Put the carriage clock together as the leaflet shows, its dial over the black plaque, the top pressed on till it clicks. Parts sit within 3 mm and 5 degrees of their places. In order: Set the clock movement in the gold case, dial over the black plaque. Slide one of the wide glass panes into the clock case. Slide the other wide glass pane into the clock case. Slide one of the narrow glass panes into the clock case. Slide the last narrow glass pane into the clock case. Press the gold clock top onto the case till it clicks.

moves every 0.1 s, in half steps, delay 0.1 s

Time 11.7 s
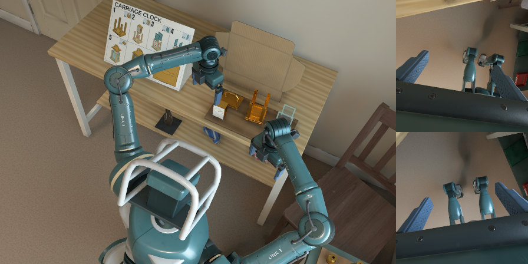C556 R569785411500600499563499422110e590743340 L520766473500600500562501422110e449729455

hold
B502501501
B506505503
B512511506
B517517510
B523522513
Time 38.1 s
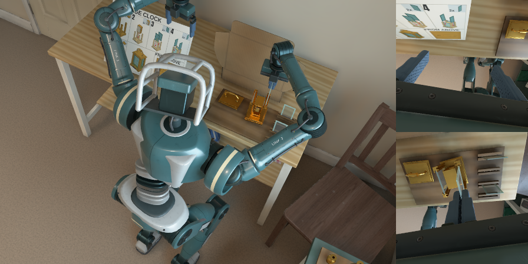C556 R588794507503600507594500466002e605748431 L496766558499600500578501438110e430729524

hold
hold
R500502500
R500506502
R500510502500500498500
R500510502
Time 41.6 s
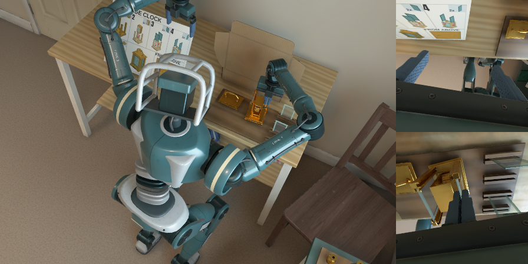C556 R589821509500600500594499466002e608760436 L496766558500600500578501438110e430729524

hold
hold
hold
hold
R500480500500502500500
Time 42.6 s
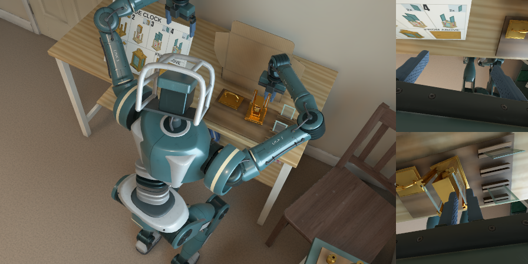C556 R590813507500600500586499449016e607756434 L495766558500600500578501438110e430729524

R524498456502560500500e512486452
R524500454500560500500e512490452
R524502454500560500500e510494451
R526500454502562500500
R526500454502562500500
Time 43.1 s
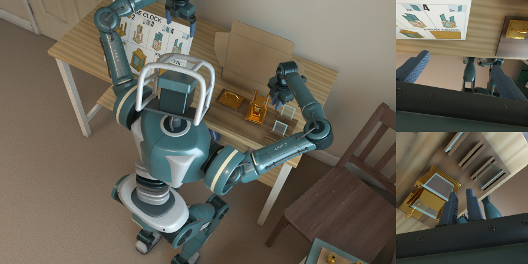C556 R596812496501600501545500411016e610753422 L496766558500600500578501438110e430729524

R524500454500562500500
R521502457500560502500
R520508463502560502500e504498460
R513522476502560500500
R506536489502558500500
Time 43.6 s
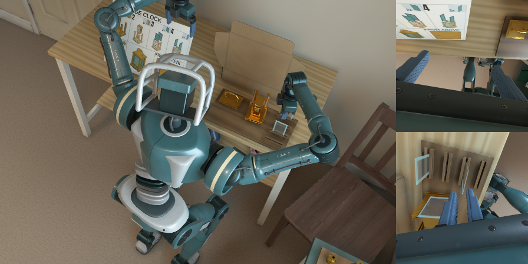C556 R602812485501600502490502401016e612753409 L496766558500600500578501438110e430729524

R503538497500548502500
R500528500500534502500
R498516500500520500500
R500506500
hold
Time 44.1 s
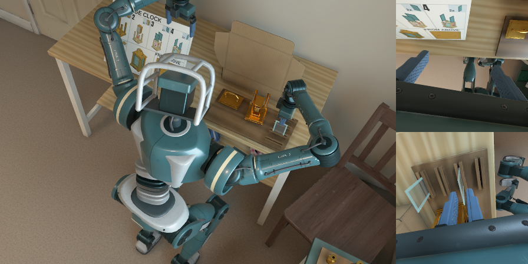C556 R603820483501600502453502412016e613755408 L496766558500600500578501438110e430729524

hold
R500512500
R502524502502498500500
R502528500
R500522500
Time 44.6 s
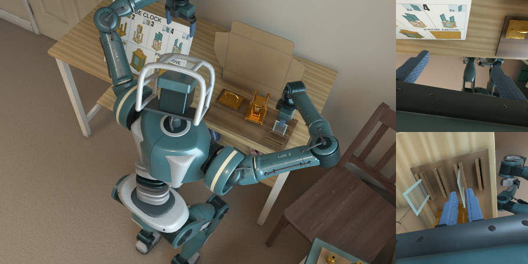C556 R603823483501600503453503412016e613756409 L496766558500600500578501438110e430729524

hold
hold
R500500500
hold
R500500500500500500484
hold
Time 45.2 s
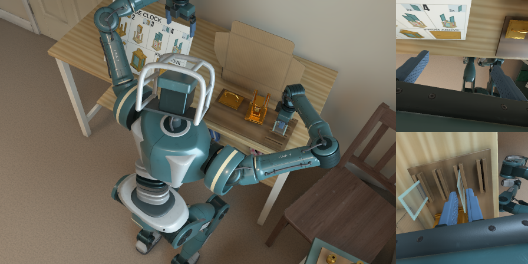C556 R603826483501600503454503412016e614757409 L496766558500600500578501438110e430729524

hold
hold
R500496500
R500474500e492484498
R500448500
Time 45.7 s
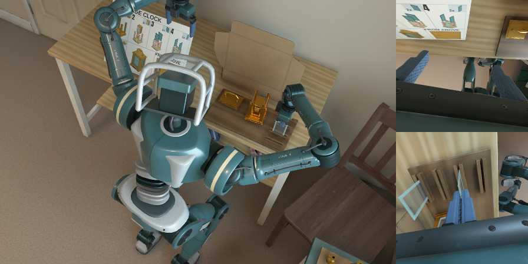C556 R603825483501600503453503412002e614757409 L496766558499600500578501438110e430729524

R500422500498498498500
R502404500497496497500
R502396500497494497500
R499398504497494495500e478460508
R487414524497494495500e473456531
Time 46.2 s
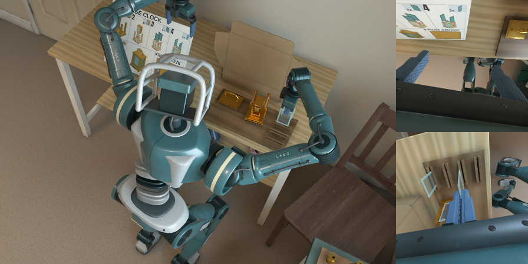C556 R604802483503600501456503410002e610750408 L496766558500600500578501438110e430729524

R473436549497494495500e470462557
R460466573497494497500e467472579
R453490586497494497500
R450500590498494498500
R450502590499496496500
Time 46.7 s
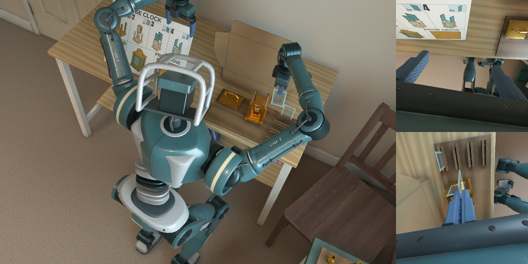C556 R594790500506600498462501408002e602741424 L496766558499600500578501438110e430729524

R452502590499496496500
R455506585498494498500
R467514560498494498500
R480522535
R493516513
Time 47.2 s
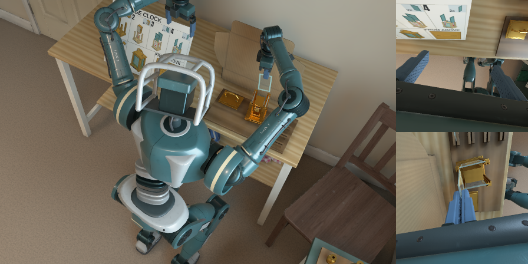C556 R583792520509600496466500406002e590743447 L495766558500600500578501438110e430729524

R499506504
hold
hold
R502504500e496494499
R504508501498500500500e496496501
R504508501e500502502
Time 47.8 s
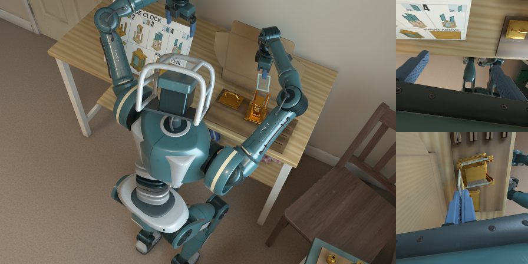C556 R583794521509600497466500406002e590743449 L496766558500600500578501438110e430729524

R504510499498502502500
R502510498
R500508500
R498506502502500500500
R500504500503500503500
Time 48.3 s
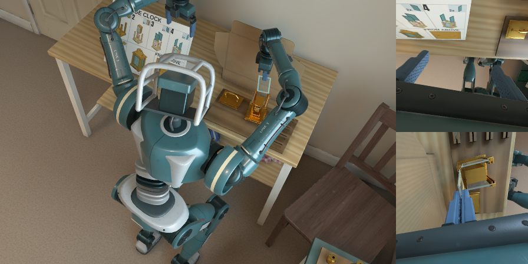C556 R584796521509600495465499406002e590744449 L496766558500600500578501438110e430729524

R504504499503500507500
R507504497502500509500
R507506497504500511500
R507506497504500511500
R505504497
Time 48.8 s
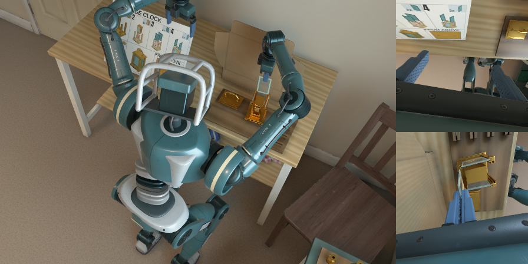C556 R585798521503600498465499406002e593746447 L496766558500600500578501438110e430729524

R502502498502500502500
R500500500
hold
hold
R500512500
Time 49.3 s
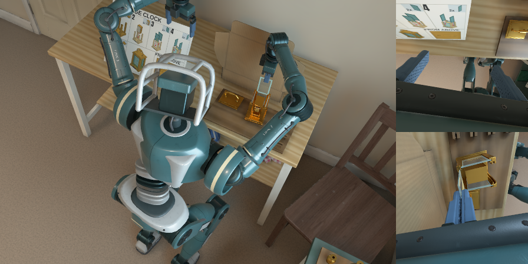C556 R585798520499600499465499406002e594747446 L496766558500600500578501438110e430729524

R498532500
R500552500
R500560500
R500562498
R500560498
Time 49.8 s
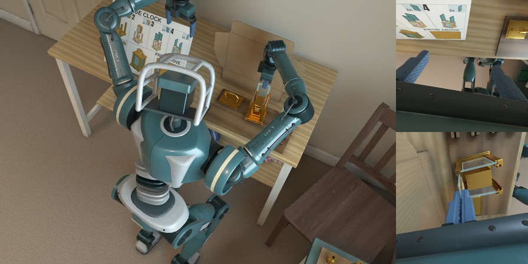C556 R585810520500600499465499406002e597750446 L496766558500600500578501438110e430729524

R500550498
R500536500
R498522500
R498518498e500502502
R500514498e500500500
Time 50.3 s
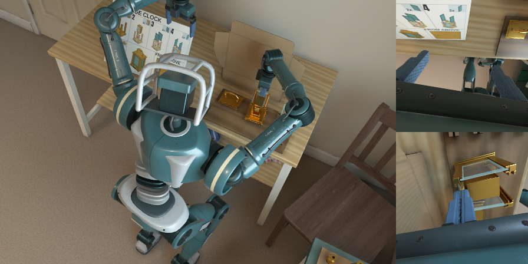C556 R585820520500600500465500406002e599755447 L496766558500600500578501438110e430729524

Re500500502
hold
hold
R500500500
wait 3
R500500500500500500514
hold
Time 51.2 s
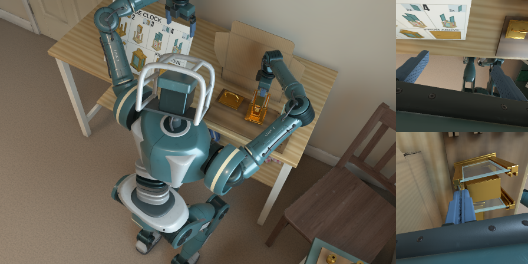C556 R586821520500600499465499406002e599755447 L496766558500600500578501438110e430729524

hold
hold
R500498500
R500476500
R505452497
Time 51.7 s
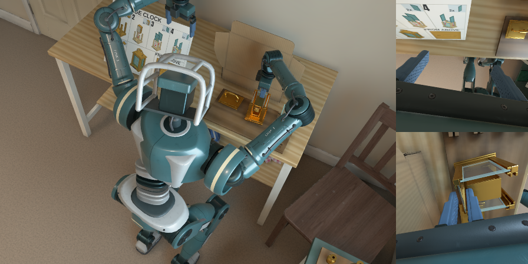C556 R586821520500600499465499406016e599755447 L496766558500600500578501438110e430729524

R532452482500504500500
R569468466502508498500
R594486454502510498500
R598498451502510498500
R592512454502510498500e529508451
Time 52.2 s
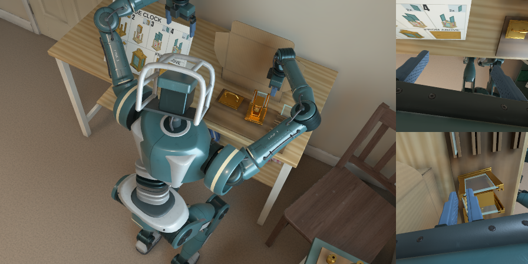C556 R598812514500600501460501408016e603752439 L496766558500600500578501438110e430729524

R584526459502510498500e526512456
R555538473500508498500
R523544487500506498500
R504530499
R500512500
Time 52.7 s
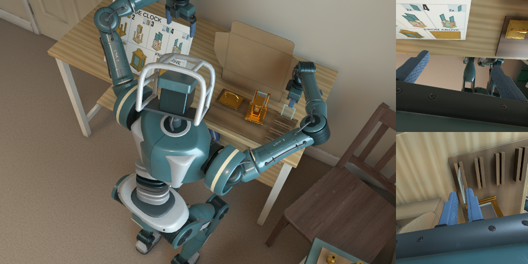C556 R615819505501600502453503412016e609756429 L496766558500600500578501438110e430729524

hold
hold
R498510502
R495520503
R498524502
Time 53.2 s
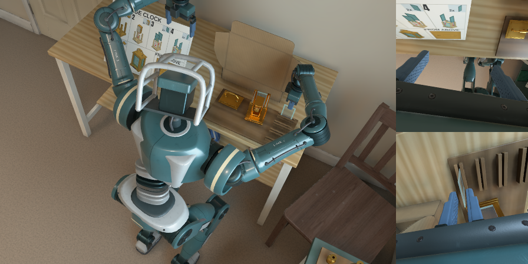C556 R615822506502600503453503412016e609757430 L496766558500600500578501438110e430729524

R500518500
R500510500
hold
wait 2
R500500500500500500484
hold
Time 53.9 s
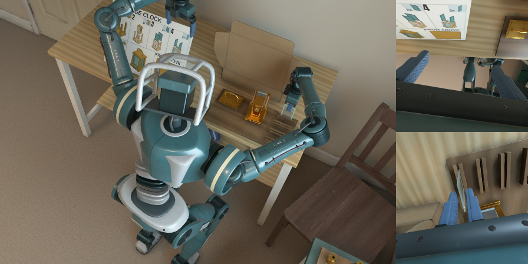C556 R615825506502600503453503412016e610759430 L496766558500600500578501438110e430729524

hold
hold
hold
hold
R500488500
R500464500
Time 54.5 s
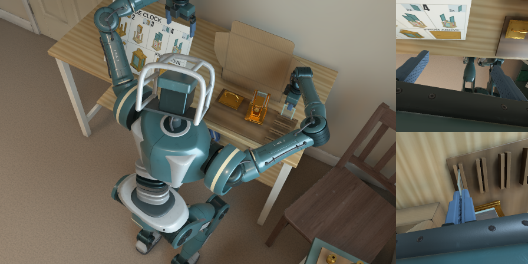C556 R615825506502600503453503412002e610759430 L496766558500600500578501438110e430729524

R500436500500498500500
R500416500498496498500
R502406500497496497500e479460504
R502402500497496497500e476458507
R490406500497494495500e476460507
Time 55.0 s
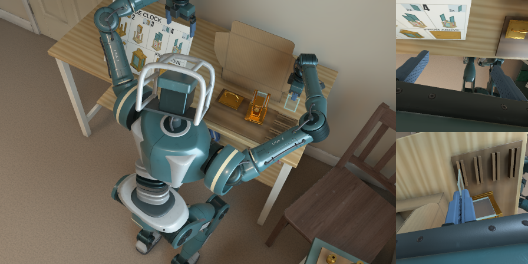C556 R615805506503600501455503411002e607752430 L496766558499600500578501438110e430729524

R470418498497494495500e476464505
R444442496497494495500e477466501
R420472493497494497500e480472498
R408494493497494497500e484476499
R403500494497494497500e483478503
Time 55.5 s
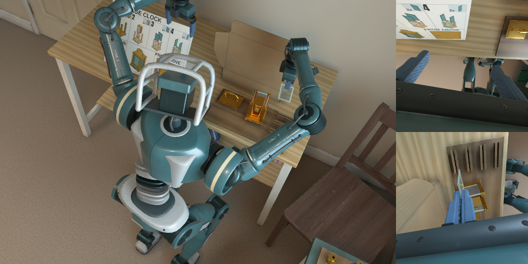C556 R601790504507600499461502408002e601743430 L496766558499600500578501438110e430729524

R403500494e480478508
R405502494498496500500e477480511
R422508494498494500500
R450520495
R476520499498498500500
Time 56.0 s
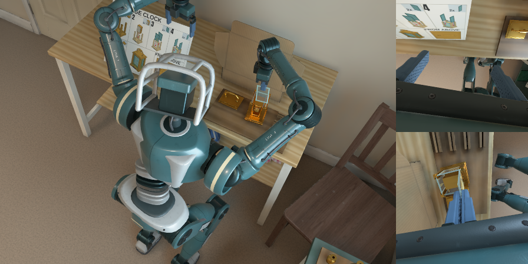C556 R578792503509600497465501406002e596737432 L495766558500600500578501438110e430729524

hold
R498502500
hold
hold
R502502500498500500500
R502506500497500497500
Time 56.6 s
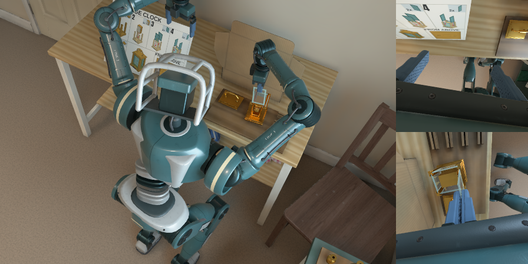C556 R576794503510599496465500406002e595737433 L496766558500600500578501438110e430729524

R502510500495500495500
R500512500
R500510500
hold
R500502498501500504500
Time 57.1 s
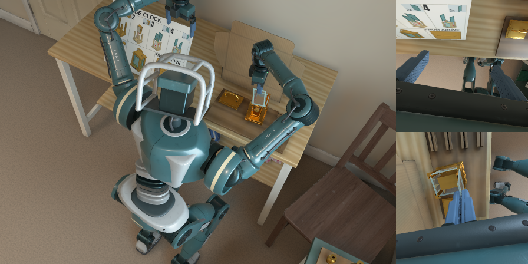C556 R577796503512599494465498406002e595738435 L496766558500600500578501438110e430729524

R502504498503500507500
R507504497504500509500
R509504498504500509500
R507506497504500511500
R500500500498500500500
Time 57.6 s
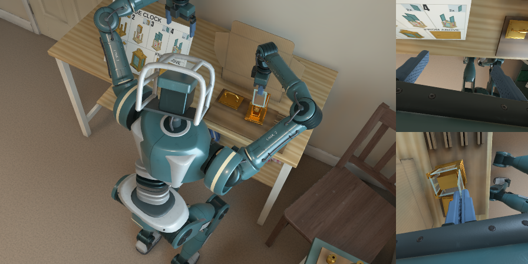C556 R578797502506600496465499406002e598740433 L496766558500600500578501438110e430729524

R496502501497500495500
hold
hold
hold
hold
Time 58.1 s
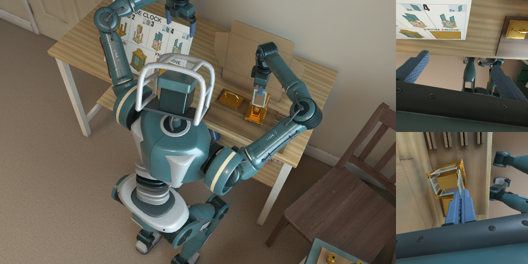C556 R577797502507600496465499406002e597740433 L496766558500600500578501438110e430729524

R498496502498500498500
R496492501497500493500
R496488501498500491500
R498488502497500493500
hold
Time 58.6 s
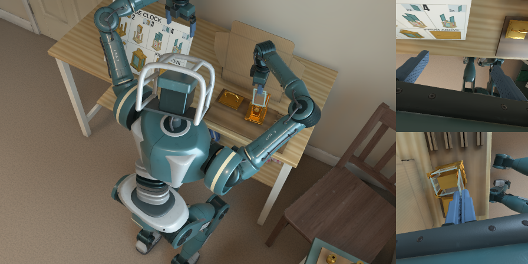C556 R577795502510599495465499406002e596738434 L496766558500600500578501438110e430729524

hold
hold
hold
R500502502502500502500
R500504502
R500508500
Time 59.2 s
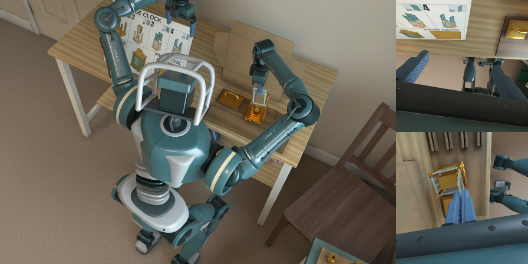C556 R577795503511599494465498406002e595738435 L496766558500600500578501438110e430729524

R500508500
R498506500502500500500
R500504500503500505500
R504504499503500507500
R507504497502502509500
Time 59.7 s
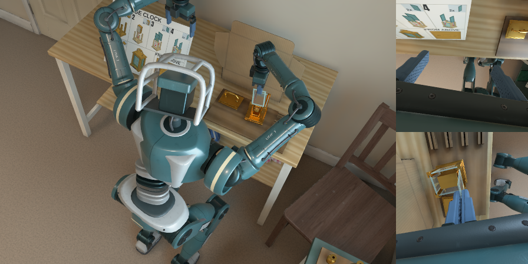C556 R577797503508600496465499406002e596739434 L496766558500600500578501438110e430729524

R507506497504502509500
R507506497504500509500
R507504497502500509500
hold
R500500500
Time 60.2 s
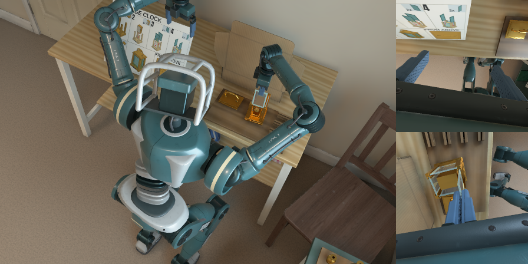C556 R579798502501600499465499407002e600742431 L496766558500600500578501438110e430729524

hold
hold
R500520500
R500542500
R500558500
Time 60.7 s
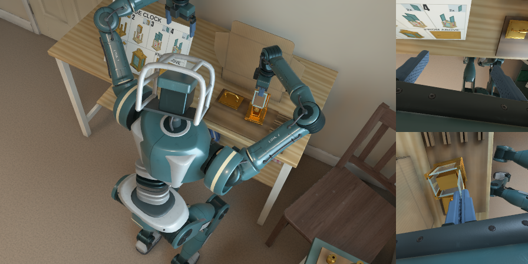C556 R578801502501600498464499407002e601742431 L495766558500600500578501438110e430729524

R500560500e509516506
R500560498e507516506
R500556498500498500500e507518508
R500546498
R500532500
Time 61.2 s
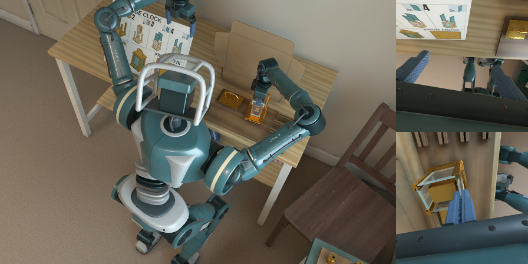C556 R579816502501600498465499406002e603747433 L496766558500600500578501438110e430729524

R498520500
R500516500
R500510500
hold
hold
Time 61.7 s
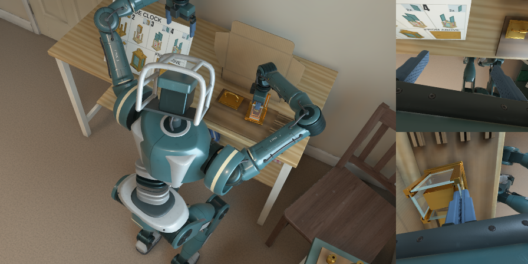C556 R579821502501600499465499406002e604750434 L496766558500600500578501438110e430729524

R500500500500500500532
hold
hold
hold
hold
hold
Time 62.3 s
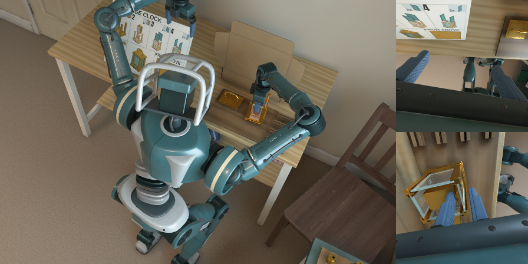C556 R579821502501600499465499406030e604750434 L496766558500600500578501438110e430729524

R500486500
R500458500500502500500
R484448519500504500500
R457464550500506500500
R437486575500506500500e447490577
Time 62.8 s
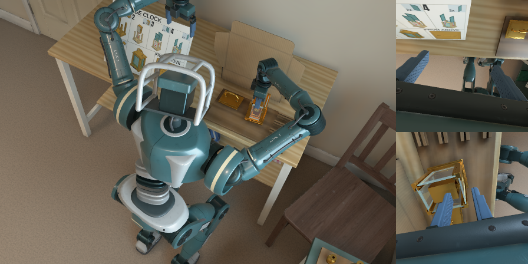C556 R577814503501600499464499407034e602747434 L496766558499600500578501438110e430729524

R429496585502506500500
R429502585502508500500
R429510583502508500500
R443534568502508500500
R467570538502508500500
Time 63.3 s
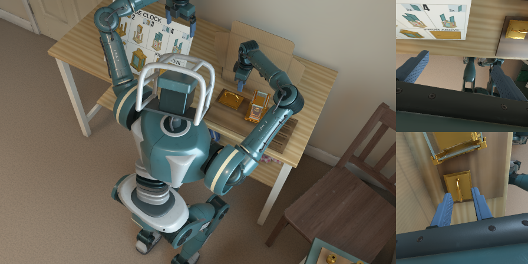C556 R561812522500600499458499409034e587749456 L496766558499600500578501438110e430729524

R488586516502506500500
R497572503502504500500
R500544500e501512506
R500518500
R502504500
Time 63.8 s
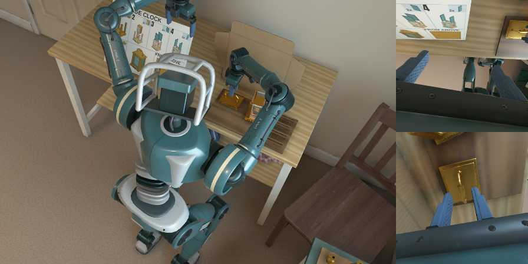C556 R555829530500600500453500412034e584757463 L496766558500600500578501438110e430729524

hold
hold
R500502500
R498506500
R498510500
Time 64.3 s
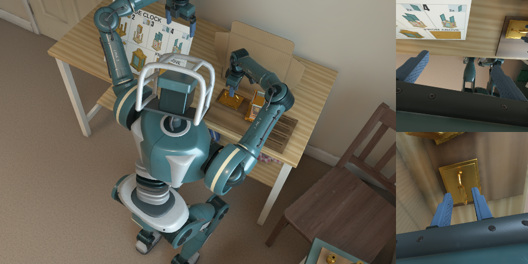C556 R555830530500600500454500411034e584757463 L496766558500600500578501438110e430729524

R498512502
R500512502
R500512500
R500512500
R500512500
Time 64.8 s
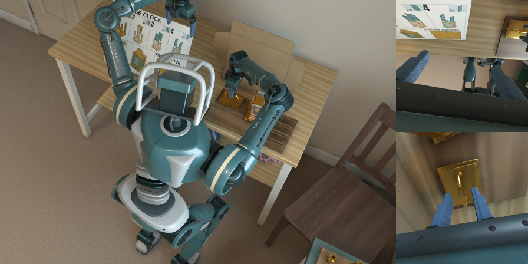C556 R555833530500600500453500411034e584758464 L496766558500600500578501438110e430729524

R500512500
R498512500
R498510500
hold
hold
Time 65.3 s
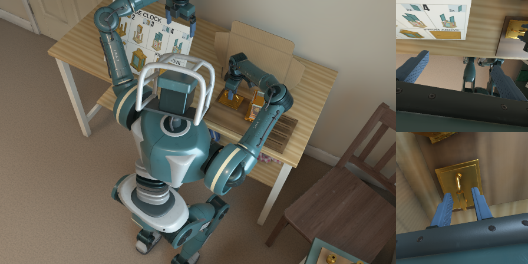C556 R555836530500600500454500411034e584760464 L496766558500600500578501438110e430729524

hold
R500500500500500500466
hold
hold
hold
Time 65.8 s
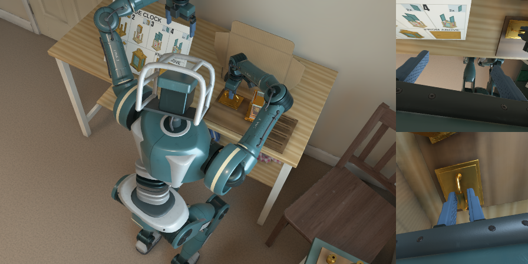C556 R555836530500600500454500411015e584760464 L496766558500600500578501438110e430729524

hold
hold
R500488500
R500462500500496500500
R502436500500484500500
R502420500500462500500
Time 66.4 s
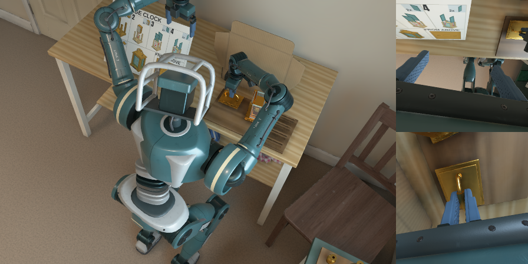C556 R555833530500600500454500411011e584758464 L496766558499600500578501438110e430729524

R502416500500446500500
R500418500500440500500
R500418500500440500500
R502422500500440500500
R512432492500440500500e501480488
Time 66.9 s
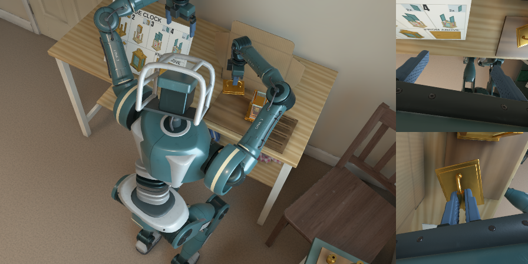C556 R555814530500600500494500400011e583752461 L496766558500600500578501438110e430729524

R531456478500440500500e520484476
R550478466500440500500
R560492458500440500500
R565498453500438500500
R565500453500438500500
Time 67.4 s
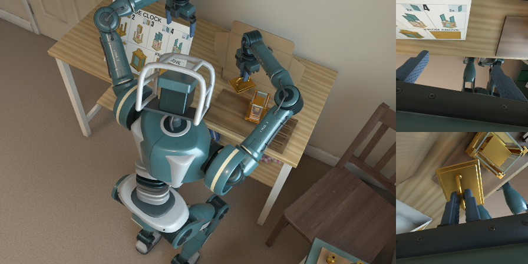C556 R564801524500600500552500415011e591750453 L496766558500600500578501438110e430729524

R565502454500440498500
R563504456498440498500
R551508464498448500500
R529516480500460500500
R510518492500474500500e508506490
